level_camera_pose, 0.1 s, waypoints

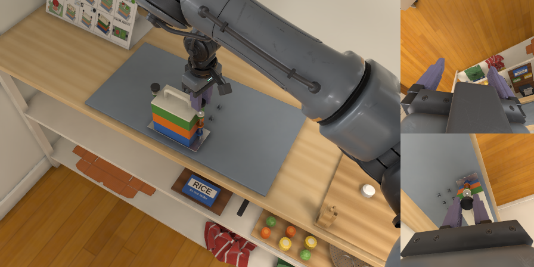R 20 744 620, 0 100 0, -69 0 -72, 26. L -18 783 -24, 0 100 0, -32 0 95, 94. Base. Camera 1794, 2 82 57, 100 -2 0
R505686405500600500431500428026 L496696244500600500468500595094 B500500500

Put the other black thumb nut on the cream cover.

R505688405500600500431500428000
